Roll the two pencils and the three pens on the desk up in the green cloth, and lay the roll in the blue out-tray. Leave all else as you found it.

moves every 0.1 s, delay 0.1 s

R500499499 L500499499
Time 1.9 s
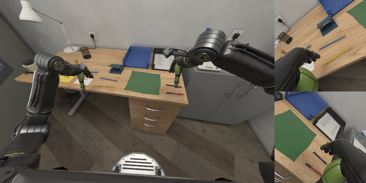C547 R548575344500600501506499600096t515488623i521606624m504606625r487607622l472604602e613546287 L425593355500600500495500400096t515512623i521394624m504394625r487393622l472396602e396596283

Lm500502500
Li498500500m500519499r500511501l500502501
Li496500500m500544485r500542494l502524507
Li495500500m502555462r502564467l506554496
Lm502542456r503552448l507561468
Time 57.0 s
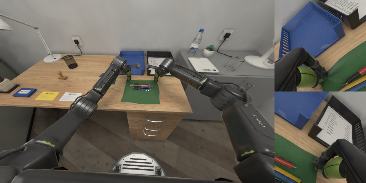C548 R539617388497600501509500600000t515544624i524548625m506549625r490543556l478542551e587568304 L484617394503600500491500400000t515458625i525454624m506451625r490457556l478458550e439591308

Rt501510496i498496498m500496498r500498506
Rt501512495i498494498m499494497r500501498l500501498
Rt501507497i499497499m499497499r500500497l501501498
Rt500501499i499499500m499500500l501501498
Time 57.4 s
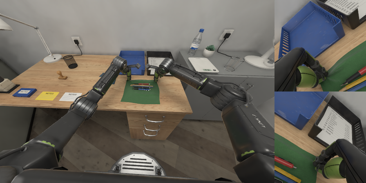C548 R538617388497600501509500600000t515545624i524550626m506550625r490542560l478540554e587568304 L484617394503600500491500400000t515458625i525454624m506451625r490457556l478458550e439591308

Rt501500499r499500500l501500500
Ri500499499r500500502l500499501
Rt501502499r500500503l500499502
R500498496t501503499 L499497496
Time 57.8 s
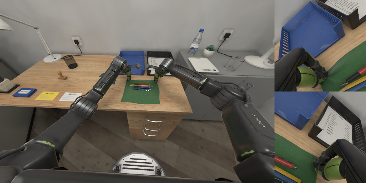C548 R538617388497600501509500600000t515543624i524549625m505550625r490541560l479540554e587568304 L484617394503600500491500400000t515458625i525454624m506451625r490457556l478458550e439591308

R499494486i500501500r500500501 L498494486
R498492476t501503499 L498492476
R498493473 L497493472
R498496473 L497495473
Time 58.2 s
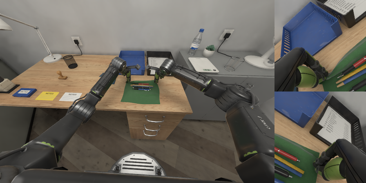C548 R538615381497600501509499600000t515543624i524549625m505550625r490541561l479540556e590568302 L483615387503600500491501400000t515458625i525454624m506451625r490457556l478458550e437594306

R498499474i501502500 L497499474
R498502475e511501493 L498503475
R497504477t501502499e509501494 L498505477
R498506480t500502499e508503494 L498506479
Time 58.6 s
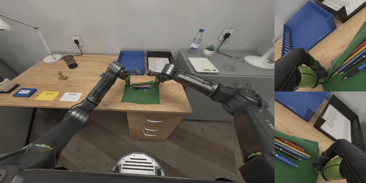C548 R537615369496600501509499600000t515543624i524548625m505550625r490541561l479540556e597569298 L482616375504600500491501400000t515458625i525454624m506451625r490457556l478458550e431601300

R498508482e506504495 L498507482
R498507486 L499507486
R499504492t500503499 L500504492
R500501497
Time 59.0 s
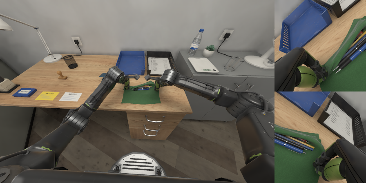C548 R536618364496600501509499600000t515542623i524548625m505550625r490541561l479540556e599570296 L482618369504600500491500400000t515458625i525454624m506451625r490457556l478458550e428604296

Rr500500499
Ri501503501l500500499
Rt500502499
hold
R498489505500496500500t500499499i502506501m500503500r500500501l501500501
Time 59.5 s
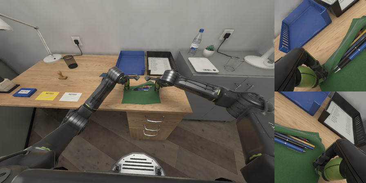C548 R536618364496600501509500600000t515543623i525550626m505550625r490541560l478540555e599570296 L482619369503600500491500400000t515458625i525454624m506451625r490457556l478458550e428604296

R495477512500491500500t500491500i502510501m500510501r500500502
R493476517500487500500t499484500i501516501m500513501r500498504l500500502
R492484519501485500500t499485501m500514501
R492493521501484501500t500491501i499506498r500499503l500500502
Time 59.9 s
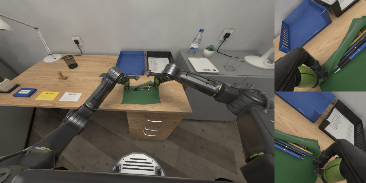C548 R535612368497600500497500600007t515535623i526557628m505558626r490541562l479540556e598567298 L482619369504600500491500400000t515458625i525454624m506451625r490457556l478458550e428604296

R492498521500484500500i499505499m501504500
R491500522500484500500i499502499l500500502
R491500522500484500500t500501500r500501501
R492500521501483500500t500501500
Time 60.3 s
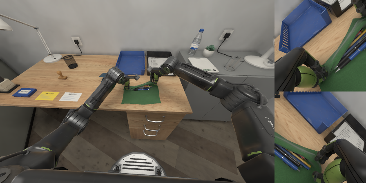C548 R531610378497600499473500596025t515526624i525566626m506566626r490540565l479540558e593566301 L482619369503600500491500400000t515458625i525454624m506451625r490457556l478458550e428604296

R492501521501483500500
R495500515501488500500l501499501
R497499506t500501501i499499500m500499500
hold
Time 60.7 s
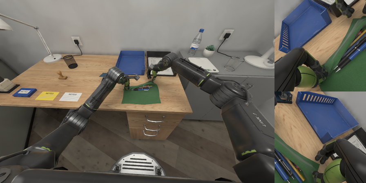C548 R528611387497600498453500588024t515527624i525566626m506566626r490540566l478539559e585566305 L482619369504600500491500400000t515458625i525454624m506451625r490457556l478458550e429604296

Rt500501500
R501499498
hold
R500502499
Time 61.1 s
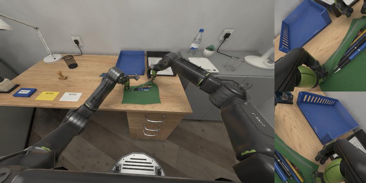C548 R528611387497600499452500588022t515528624i524565626m506565626r490540566l479539560e585566305 L482619369504600500491500400000t515458625i525454624m506451625r490457556l478458550e429604296

R499511499
R499519499
R500521499
R500516499
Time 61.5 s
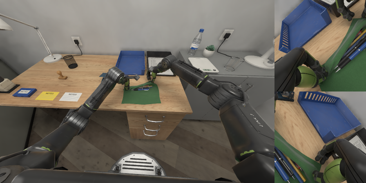C548 R528617387497600499452500588022t515528624i524565626m506565626r490540566l479539560e584570305 L482619369504600500491500400000t515458625i525454624m506451625r490457556l478458550e429604296

R500510499
R500505499
R500504498m500501500
R500504498499500500500
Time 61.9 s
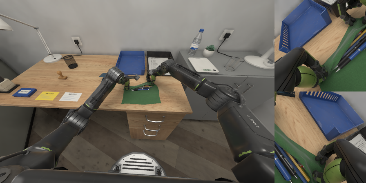C548 R528620387497600499452499588022t515528624i524565626m506564625r490540566l479539560e584571305 L482618369504600500491500400000t515458625i525454624m506451625r490457556l478458550e429604296

hold
hold
Rt500504501i500495500m500496501
hold
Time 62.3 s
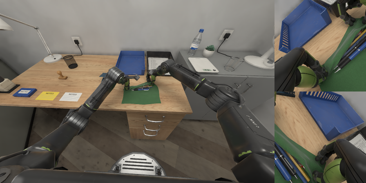C547 R528621387497600499452499588021t515529624i524564626m506564625r490540566l479539560e584571305 L482619369504600500491500400000t515458625i525454624m506451625r490457556l478458550e429604297

R500505498t500505500i500494500m500496500
Rt501508499i500494500m500495500
R500505499i500494500m500495500
R500504499t500507499i500494500m500495500
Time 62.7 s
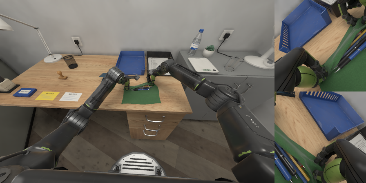C547 R528620388497600499452500588008t515534625i524557626m506557625r490540566l479539560e583571305 L482619370504600500491500400000t515458625i525454624m506451625r490457556l478458550e429604297

Rt500505500i500494500m500495501
Rt500504500i500494499m500496500
Rt500504500i500493498m500496500
Rt500505500i500495499m500496500
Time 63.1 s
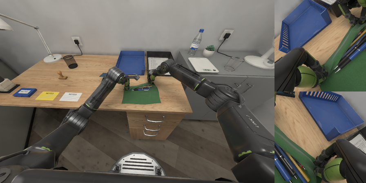C548 R528620387497600499452499588000t515538625i524550625m506552625r490540566l479539560e584571305 L482618369504600500491500400000t515458625i525454624m506451625r490457556l478458550e429604297

R500505498t500506500m500496500
Rt500503499i499498499m500497500
Rt501516494i497493497m499494496r500500498l500501498
R501505498t503528488i495488495m499488493r500500497l500500497
